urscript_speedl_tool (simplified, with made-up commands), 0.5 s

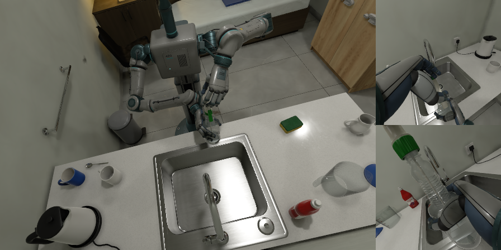R -3 814 470, 83 33 -44, -44 -9 -89, 54, tips 15 12 121, 21 84 123, 4 79 124, -13 94 121, -29 89 104. L -35 579 482, -50 86 -3, -5 1 100, 46, tips 15 -17 122, 21 -78 123, 4 -78 123, -13 -78 119, -28 -80 107. Camera 961, -15 84 53, 99 17 0

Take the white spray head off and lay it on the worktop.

right: speedl(in_tool([0.000, -0.018, 0.000, 0.63, 0.05, -0.20]), a=5)
right: rq_move(148)
right: set_thumb([0.000, 0.000, 0.000])
right: set_index([0.000, 0.000, 0.000])
right: set_middle([0.000, 0.000, 0.000])
right: set_ring([0.000, 0.000, 0.000])
right: set_little([0.000, 0.000, 0.000])
left: speedl(in_tool([-0.007, 0.005, 0.000, -0.54, 0.00, 0.91]), a=5)
left: rq_move(128)
left: set_thumb([0.000, 0.000, 0.000])
left: set_index([0.000, 0.000, 0.000])
left: set_middle([0.000, 0.000, 0.000])
left: set_ring([0.000, 0.000, 0.000])
left: set_little([0.000, 0.000, 0.000])
